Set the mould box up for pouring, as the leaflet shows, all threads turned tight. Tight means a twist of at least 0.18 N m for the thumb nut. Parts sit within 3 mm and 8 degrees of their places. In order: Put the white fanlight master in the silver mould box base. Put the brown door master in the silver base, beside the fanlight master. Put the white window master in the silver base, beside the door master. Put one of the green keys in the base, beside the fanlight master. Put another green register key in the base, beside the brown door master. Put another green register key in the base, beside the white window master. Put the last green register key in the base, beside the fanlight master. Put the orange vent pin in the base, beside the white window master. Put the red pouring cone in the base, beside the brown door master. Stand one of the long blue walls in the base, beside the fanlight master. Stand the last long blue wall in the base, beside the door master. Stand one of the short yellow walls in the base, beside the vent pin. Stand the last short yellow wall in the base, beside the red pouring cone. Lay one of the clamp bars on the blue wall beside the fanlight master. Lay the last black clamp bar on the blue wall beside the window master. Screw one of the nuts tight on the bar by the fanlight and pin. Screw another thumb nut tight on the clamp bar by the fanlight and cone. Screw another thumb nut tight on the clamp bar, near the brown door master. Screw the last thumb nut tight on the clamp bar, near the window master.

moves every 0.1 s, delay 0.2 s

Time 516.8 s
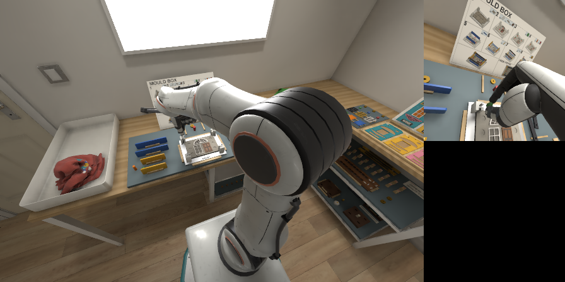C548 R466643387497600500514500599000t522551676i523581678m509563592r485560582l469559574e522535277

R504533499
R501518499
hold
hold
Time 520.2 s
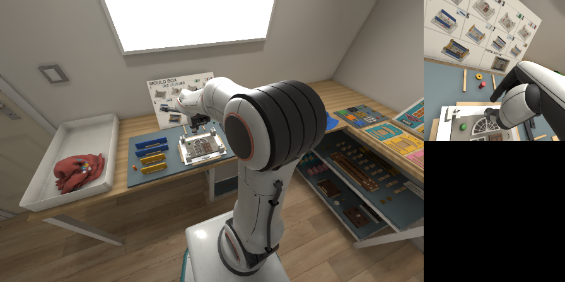C548 R481646406499600499517502599006t522547677i522586678m509561605r486557594l469555584e519537290

R534500546
R532501544502500499500
R531503542
R525507533
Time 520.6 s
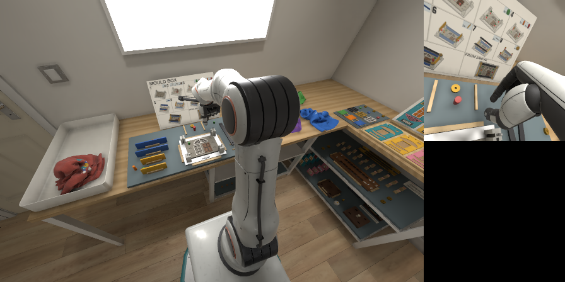C548 R496646428499600498517502599006t522547677i522586678m509561605r486557594l469555584e519542303

R516513520
R507512509
hold
R500500499501501499500
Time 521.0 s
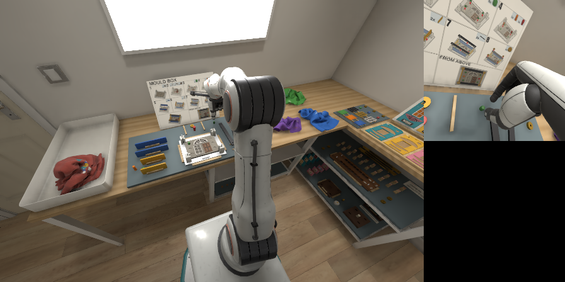C548 R504651438499600499517501599006t522547677i522586678m509561605r486557594l469555584e520546312

R500499499
hold
R500503499
R499509499
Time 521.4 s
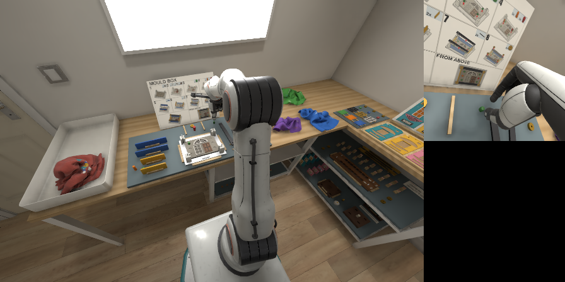C548 R504651439500600500517500598006t522547677i522586678m509561605r486557594l469555584e520546312

R499515499
R499520499
R500519499
R500516500
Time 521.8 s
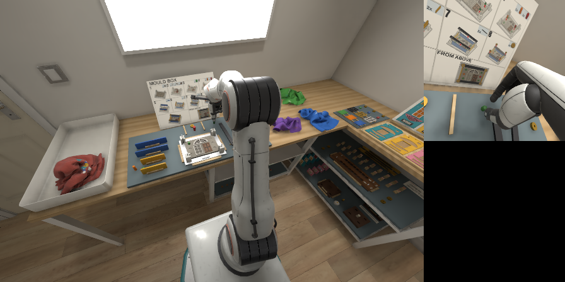C548 R503657439500600500517500598006t522547677i522586678m509561605r486557594l469555584e520547314

R500508500
R500503499
hold
Ri500501500
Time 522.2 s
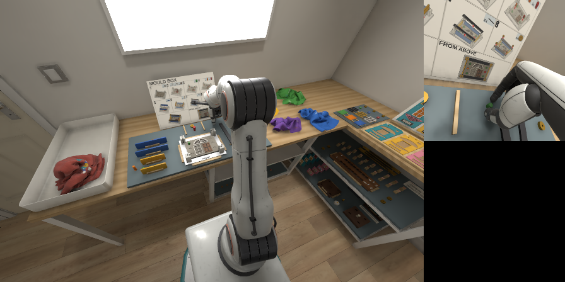C548 R503662439500600500517500598006t522547677i522586678m509561605r486557594l469555584e519549316

hold
R501500499
hold
R501499499t500505500i500496500
hold
Ri501496500
Rt500504500i501495500
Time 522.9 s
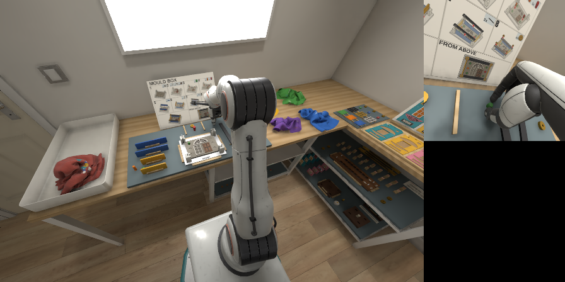C548 R503662439500600500517500598001t522550677i522584678m509562605r486557594l469555584e519549316

Rt500502499i500497499
Rt500506498i500494498m500500496r500500496l501501497
Rl501501496
Rt500507498i501494498m500500495r500500496
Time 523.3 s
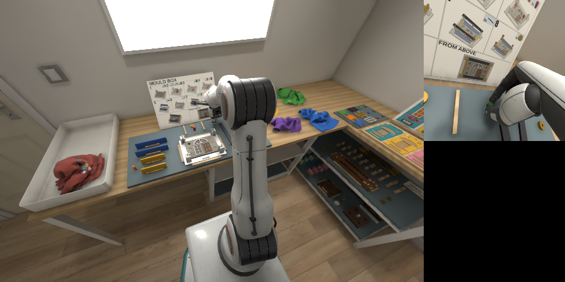C548 R504662439500600500517500598000t522551676i522582678m509562603r486557592l470556582e519549316

Rm500500495r500500496l501501497
Rr500500496l501501497
Rm500500496r500501496l500501497
R501492498m500500496r500501496l500501497
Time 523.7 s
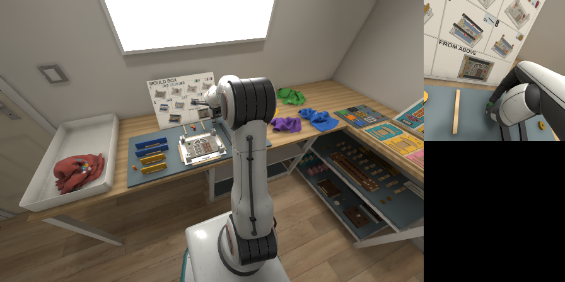C548 R504662439500600500517500598000t521551676i523582678m509562598r486557587l470557578e519549316

R500480498
R500469495501499500500m500500496r500501497l500501497
R500466491
R501469484500499500500t501507499m500501497r499502498
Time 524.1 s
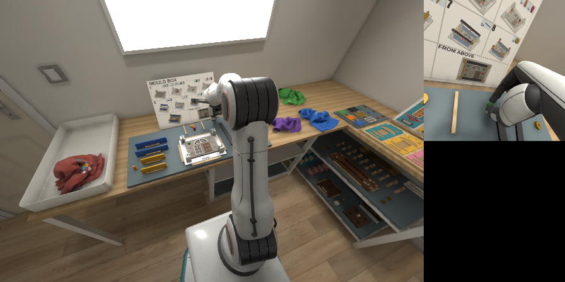C548 R504653437500600501517499599000t521551676i523582678m509562593r486558583l469559575e520546312

R500472478
R500476466500498500500
R500482451500497500500
R501489440500496500500
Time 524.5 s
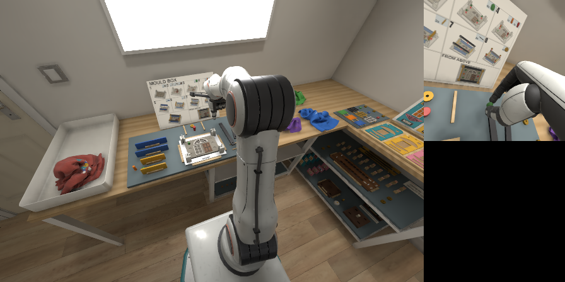C548 R504643428500600502515498599000t521551677i523582678m509563591r486559582l469559574e522540300

R500494436499495500500
R500499435499496501500
R501503436499496501500
R501511438499496500500
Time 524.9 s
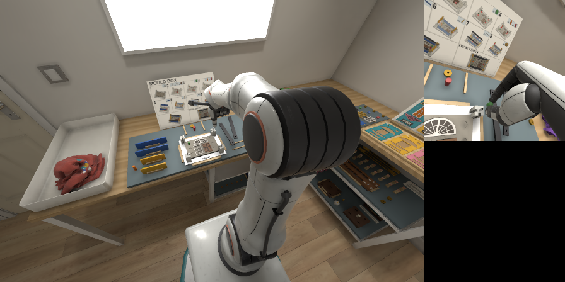C548 R504640402500600503509497600000t521552677i523582678m509563591r486560582l469559574e526535275

R500523448499496500500
R500532465
R500534484
R500525496
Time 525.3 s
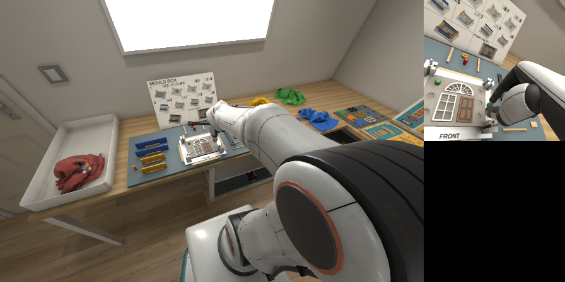C548 R504648381500600504504496600000t521551677i523582678m509563591r486560582l469559574e530536258

R500512500
R500502500
hold
hold
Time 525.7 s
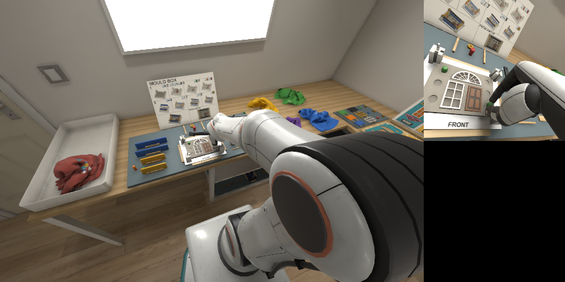C548 R504655379499600503504497600000t521551677i523582678m509563591r486560582l469559574e529535261

R500501500499500500500
R499503501
R500504501499499500500
R500503500
hold
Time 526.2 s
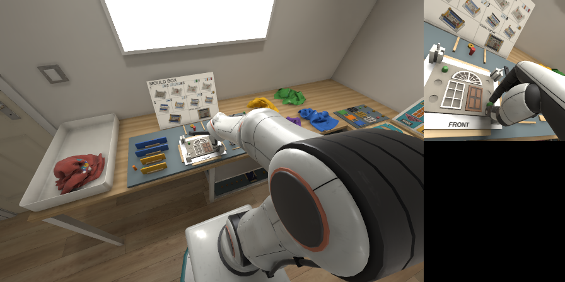C548 R504656380499600501504499600000t521551677i523582678m509563591r486560582l469559574e529535263

Rt502507498
hold
hold
Rt500503499i500497500
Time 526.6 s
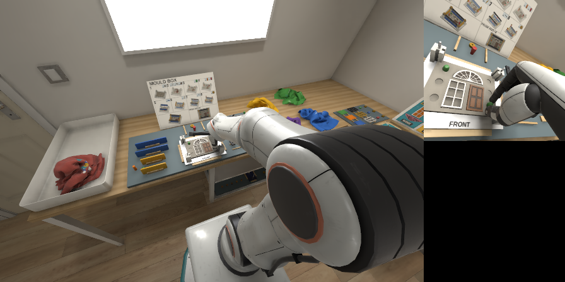C548 R504657380499600501503499600000t522552677i523582678m509563591r486560582l469559574e529535263

Rt499500500i500499500
Rt499499500i500501500
Rt500498500i500501499
Rt500498500i500502500
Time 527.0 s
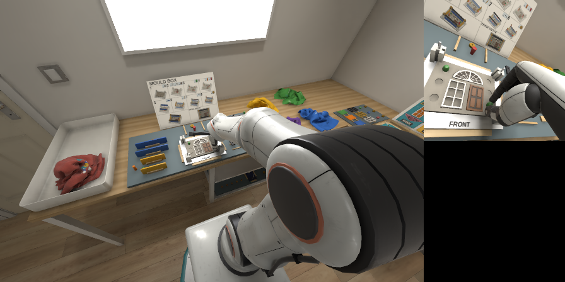C548 R504657380499600501503499600001t522550677i522583678m509563591r486560582l469559574e529535263

Rt500497500i499503500
Rm500500501r500500501l500500501
Rt500498500i500501500m500497505r500499503l501497504
Rm500497506r501496505l501497505
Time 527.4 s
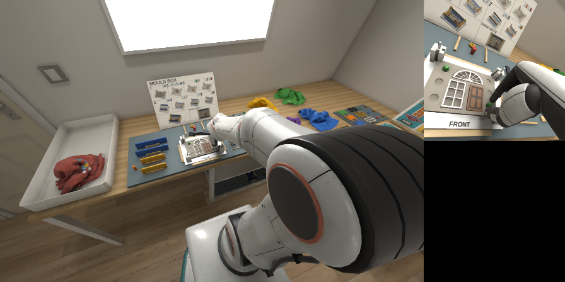C548 R504657380499600501504499600006t522547677i522585678m509563591r486560582l469559574e529535263

Rt500500499m500497506r500498508l500499503
Rm499501509l500500502
Ri499500500m499502506r500501505l500500502
Rm500502505r500500503
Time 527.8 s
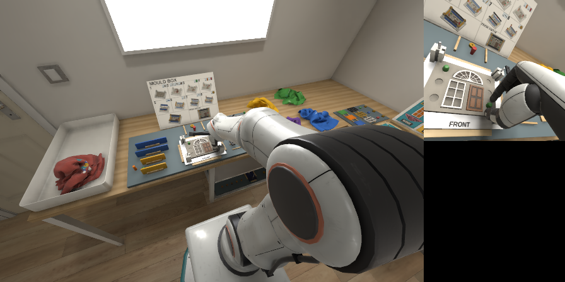C548 R504657380499600501504499600004t522547677i523586678m509560600r486557590l469557579e529535263

Rm500501503r500500503l501500502
Rl501500502
R500492500l501500502
R498479499500499500500l500500503
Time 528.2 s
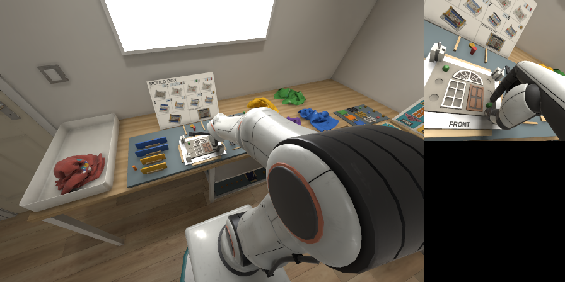C548 R504657380499600501504499600006t522547676i522586678m509562605r486557594l470556581e529535263

R491470497500494500500
R479468492500486500500
R470471490499480500500l501499501
R465481488499476500500
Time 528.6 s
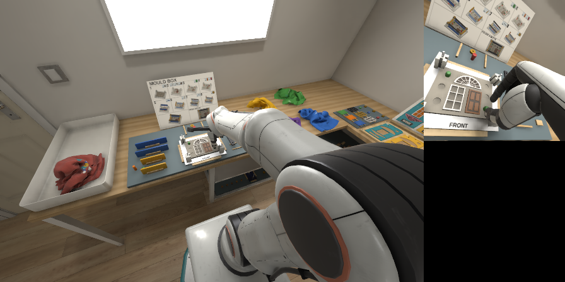C548 R500646378500600502494498600006t522547676i522586678m509562606r486557594l469556584e531536255

R462491487499474501500
R459496486499472501500
R458499486499471502500
R455500485499470502500
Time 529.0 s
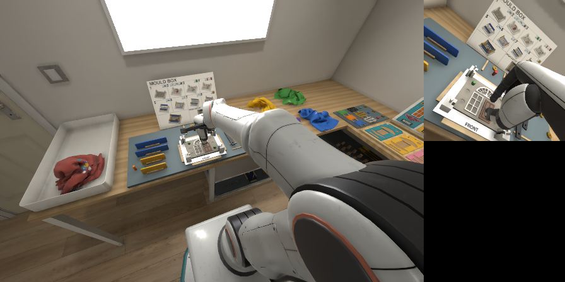C548 R482640372501600501453499588006t522547676i522586678m509562606r486557594l470555585e532536254

R453500484499469502500
R453500483499468502500
R453500483499468502500
R452500484499468502500
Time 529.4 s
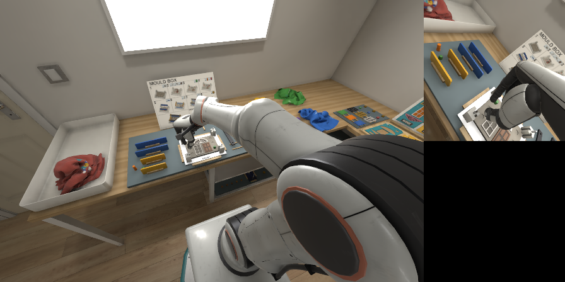C548 R462640365501600501418500558006t522547676i522586678m509562606r486557594l470555585e531535262

R452501484499468501500
R453501483499468501500
R453501483498468502500
R452501483498468502500
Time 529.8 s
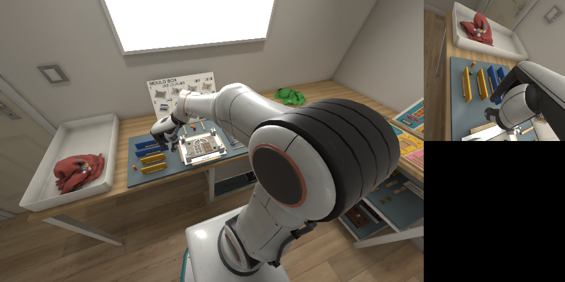C548 R444640359502600502402501520006t522547676i522586678m509562606r486557594l470555585e524535275

R452502483499468501500
R455507483499469501500
R459515485499472501500
R470523489499479501500
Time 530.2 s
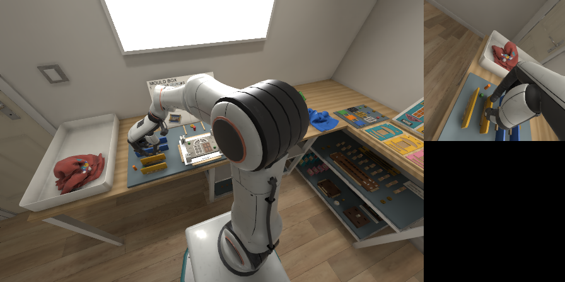C548 R424641352501600501404502472006t522547676i522586678m509562606r486557594l470555585e512538290

R487526494499490501500
R498521498
R502510500
hold
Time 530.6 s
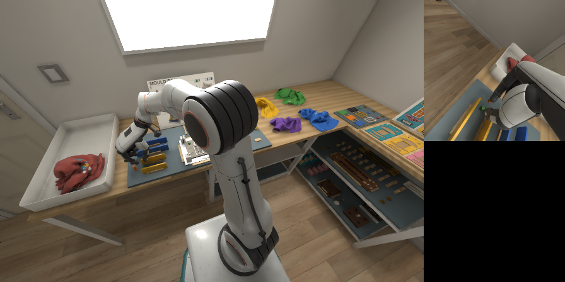C548 R416650349501600501411501454006t522547676i522586678m509562606r486557594l470555585e504543298

hold
hold
R499505499
R497512498499500501500
R497519498
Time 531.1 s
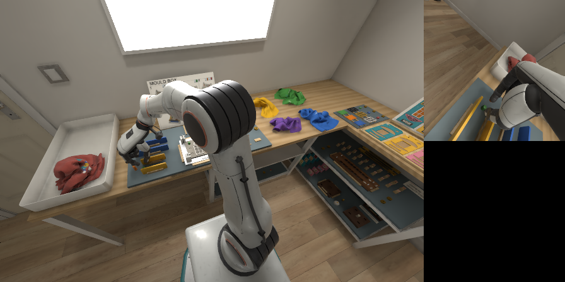C548 R416651349500600501411501454006t522547676i522586678m509562606r486557594l470555585e503543298

R499520499
R500517500
R501512499
R502506499
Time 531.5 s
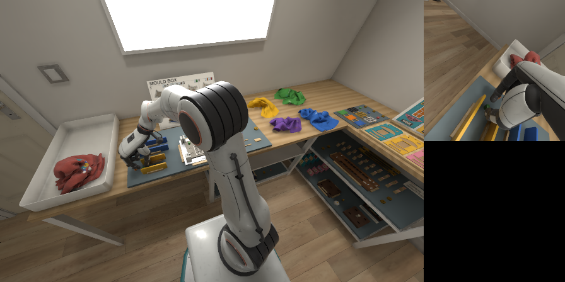C548 R414660348500600499411500454006t522547676i522586678m509562606r486557594l470555585e500545301

hold
R501499500
hold
hold
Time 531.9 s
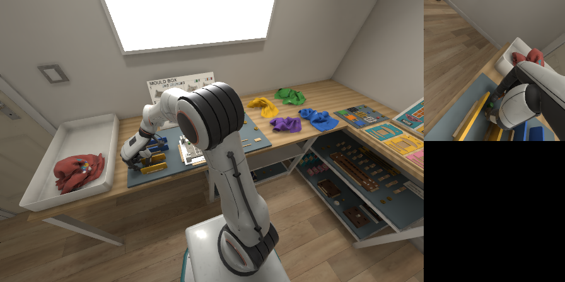C548 R414662349500600500411500454006t522547676i522586678m509562606r486557594l470555585e500546302

Ri500501500
R500498500t500502500i501497500
Rt500504500i501495500
hold
Rt500504500i500495500
Rt500501499i500498499
Rt500504499i500495498m500500497r500501497l500501498
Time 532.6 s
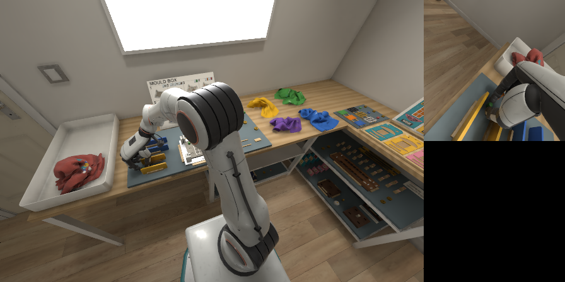C548 R414662349500600500411500454001t522550677i523582678m509562606r486557594l470555585e500546302

Rt500505498i501494497m500499495r500500496l501500496
Rt500506499i501495499r500500496l501501496
Rm500500495r500500496l501501496
Rm500500495r500500496l500501496
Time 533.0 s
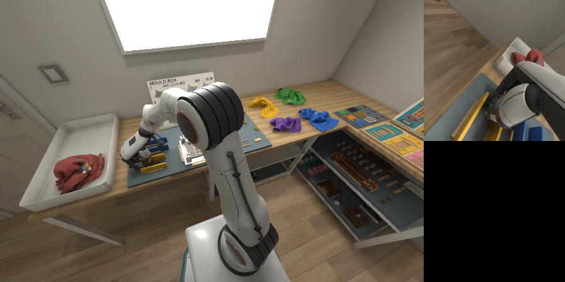C548 R414662349500600500411500454000t521549676i523580677m509562602r486557591l470556582e500546302

Rr500500496
R502497500m500500496r500501496l500501497
R502486500m500500496r500501496l500501497
R501474500
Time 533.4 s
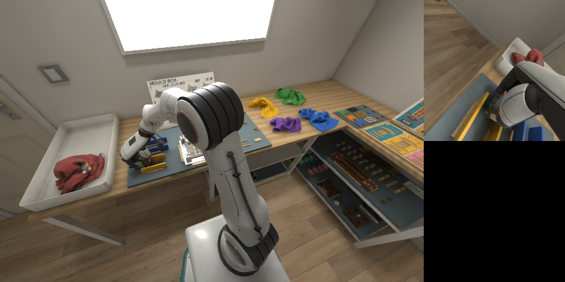C548 R414662349500600500411500454000t521550677i523581678m509562597r486557586l470557577e500546302

R502466500500501500500m500501497r499502498l500501498
R505465501500503500500
R513467504500507500500
R521471506500512499500
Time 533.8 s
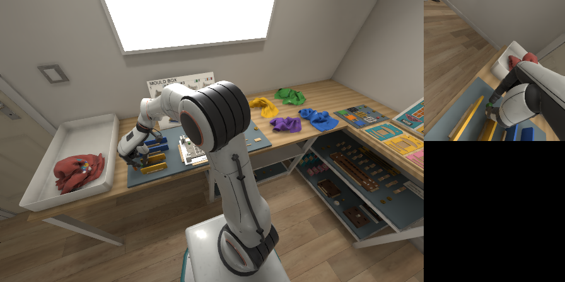C548 R414651349500600500410500455000t521550677i523580678m509563593r486559582l469558574e504543297

R535480511500520499500
R547489515500528499500
R555495518500533500500
R557497518500534500500
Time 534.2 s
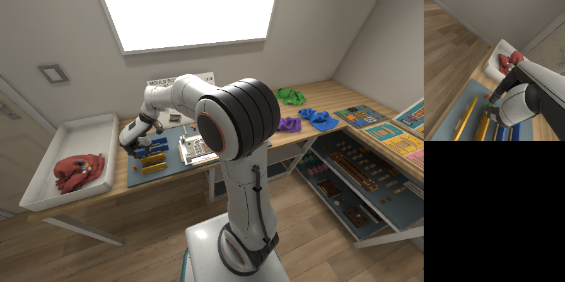C548 R426641353500600500402500478001t521550677i523580678m509563592r486559582l469559574e516537287

R557499518500534499500
R557500519500535498500
R557500519501534498500
R555503518501533498500
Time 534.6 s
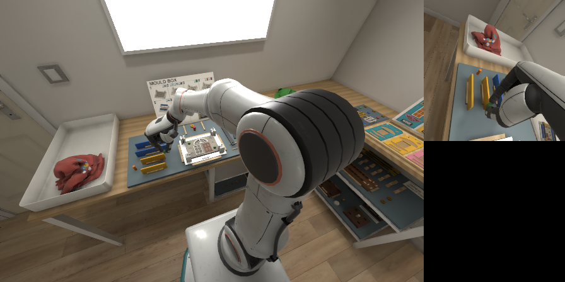C548 R449640361499600499404499529001t521550677i523580678m509563592r486559582l469559574e527535271

R549516516501530498500
R538530513500523497500
R522535507500513497500
R508531503
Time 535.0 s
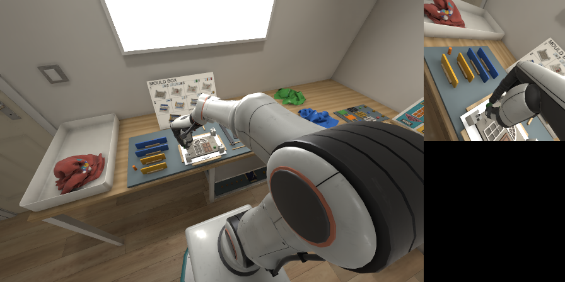C548 R471644369499600499428500569001t521550677i523580678m509563592r486559582l469559574e529535264

R501519500
hold
Rt501506498m500500499r500501499
hold
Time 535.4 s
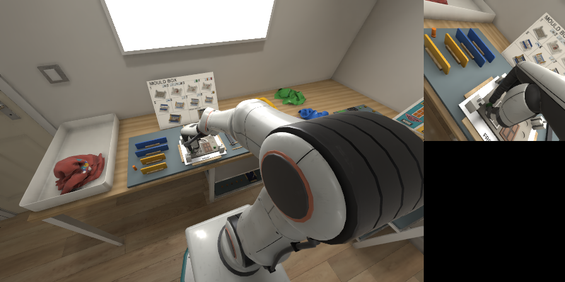C548 R475655370500600498433501574001t521550677i523580678m509563592r486559582l469559574e528535267

hold
R500502500
R500504501499500500500
R500504501
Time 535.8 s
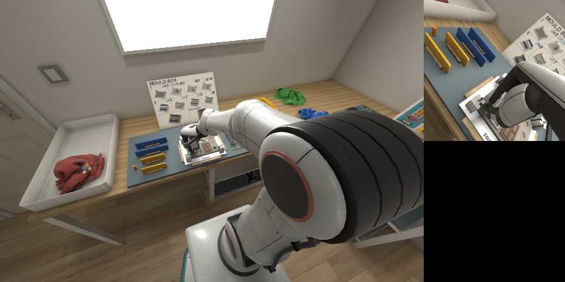C548 R475655370501600499433501574000t522550676i523581678m509563591r486560581l469559574e528535267

R500503501
hold
hold
R501500499
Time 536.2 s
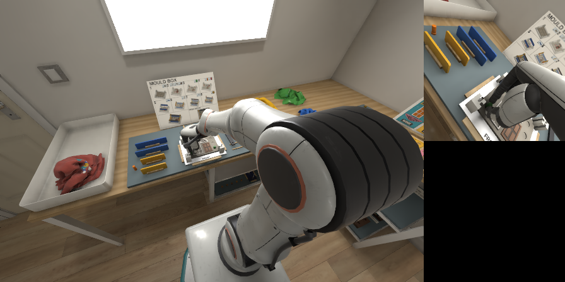C548 R474657370501600498433502574000t522550676i523581678m509563591r486560581l469559574e527535269

hold
hold
hold
Rt501504499i500496499
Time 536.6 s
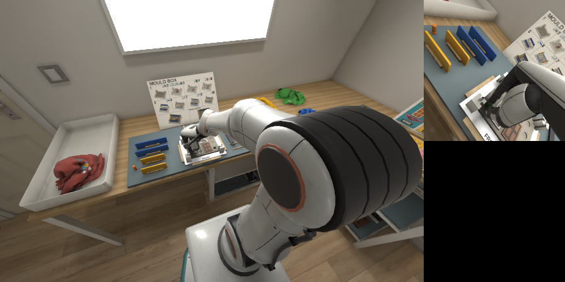C548 R475657370501600498433502574000t522550676i523581678m509563591r486560581l469559574e527535269

Rt500501500i500499500
Rt500499500i500501500
Rt500498500
Rt500498500i500502500
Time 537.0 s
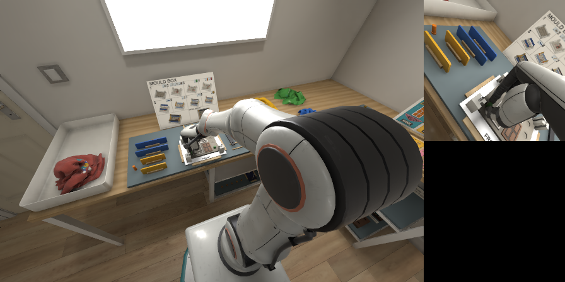C548 R475657370501600498433502574001t522550676i523581679m509563591r486560581l469559574e527535269

Rt500497500i500503500
Rt500497500
Rt500497500
hold
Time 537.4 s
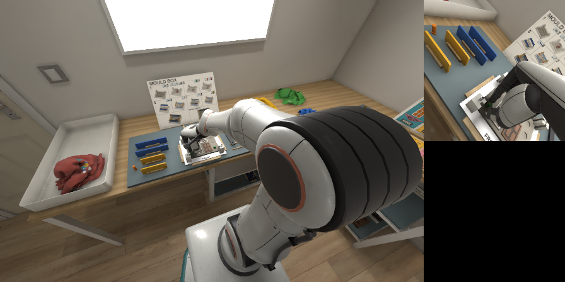C548 R475657370501600498433502574004t521548676i523584679m509563591r486560581l469559574e527535269

Rt501498500
hold
Ri499501500
Rt500502500
